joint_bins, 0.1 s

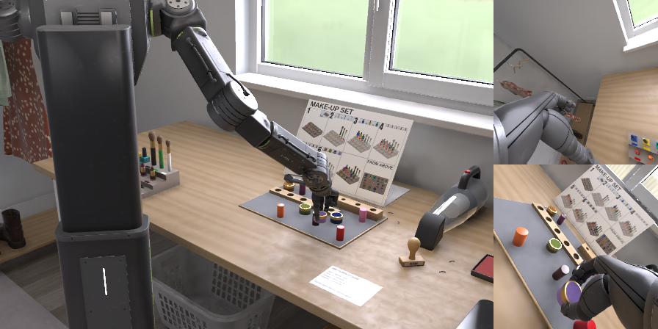R joints -53 18 47 67 107 -29 -71, -2 -607 827, -2 0 -100, 82 -57 -1, 32, tips 12 15 104, 20 60 105, 5 60 106, -8 34 49, -18 34 44. L joints 130 25 -112 102 88 -68 77, 546 32 1351, 0 0 -100, -100 0 0, 81, tips 13 10 103, 18 -89 104, 3 -90 105, -11 -90 102, -24 -88 86. Torso joints 918. Base. Camera -1330 -223 1511, 92 -12 -36, -13 -99 0

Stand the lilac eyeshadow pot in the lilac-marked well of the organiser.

121 125 123 147 115 131 139 55 128 128 128 128 128 128 128 128 128 128 129 127 128 128 128 128 128 128 128 128 128 128 255 128 128 128 128 128 128 128 128 128 128 128 128 128 128 128 128 128 128 128
